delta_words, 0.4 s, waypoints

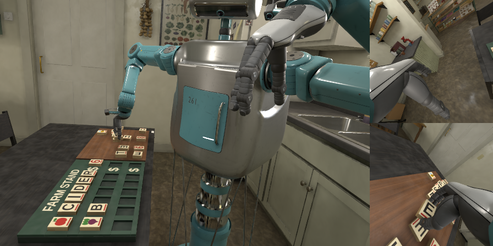R -301 401 1121, 0 100 0, -44 0 90, 46, tips 15 15 124, 21 76 126, 4 76 125. L 118 51 344, 0 100 0, 73 0 68, 96, tips 15 12 123, 21 -106 124, 4 -106 125. Base. Camera 1234, 2 27 96, 100 -9 0

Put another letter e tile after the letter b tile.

R right 12 near 126 ccw 14 close 16t500510499i500492499m500494499 L right 0 B500500500
